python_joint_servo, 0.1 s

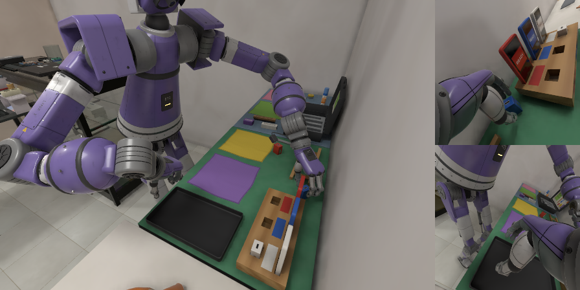R joints 25 54 -18 124 92 -92 -58, 260 -192 917, -17 -4 -99, -25 97 1, 64, tips 15 8 124, 24 86 126, 6 87 125, -10 41 66. L joints 84 46 -96 91 37 -29 47, 556 150 842, 11 -5 -99, -89 44 -12, 41, tips 15 -19 125, 24 -75 125, 6 -75 125, -10 -41 66. Torso joints 481. Base. Camera 678 -409 1351, -57 61 -55, 74 67 -2
right.servo_j([0.445, 0.950, -0.320, 2.168, 1.611, -1.603, -1.015])
right.gripper.move(0.064)
right.move_thumb(0.015, 0.008, 0.124)
right.move_index(0.024, 0.086, 0.126)
right.move_middle(0.006, 0.087, 0.125)
right.move_ring(-0.010, 0.041, 0.066)
left.servo_j([1.468, 0.812, -1.678, 1.584, 0.644, -0.506, 0.826])
left.gripper.move(0.041)
left.move_thumb(0.015, -0.019, 0.125)
left.move_index(0.024, -0.075, 0.125)
left.move_middle(0.006, -0.075, 0.125)
left.move_ring(-0.010, -0.041, 0.066)
torso.move(0.481)
base.move(0.000, 0.000, 0.000)

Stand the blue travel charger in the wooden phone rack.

left.gripper.move(0.031)
left.move_thumb(0.015, -0.024, 0.125)
left.move_index(0.024, -0.070, 0.125)
left.move_middle(0.006, -0.070, 0.125)
